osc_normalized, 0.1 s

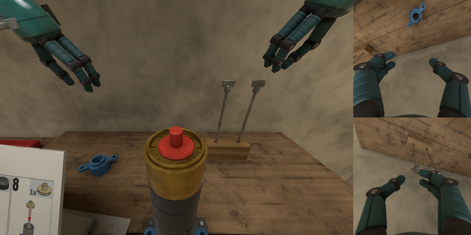R 501 -244 333, 36 15 -92, -36 93 1, 29, tips 0 -23 145, 12 23 147, -12 23 147. L 492 237 292, 30 -15 -94, 41 91 -1, 73, tips 0 46 145, 12 -44 146, -12 -44 146. Base. Head 0 29. Camera 199 0 353, 88 0 -48, 0 -100 0

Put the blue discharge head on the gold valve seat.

[0.000, 0.000, 0.000, 0.000, 0.000, 0.000, 0.53, 0.000, 0.000, 0.000, 0.000, 0.000, 0.000, 0.000, 0.000, 0.000, -0.021, 0.014, -0.141, 0.017, 0.036, -0.031, -0.16, 0.000, 0.000, 0.000, 0.000, 0.000, 0.000, 0.000, 0.000, 0.000, 0.000, 0.000, 0.000, 0.000, 0.000]
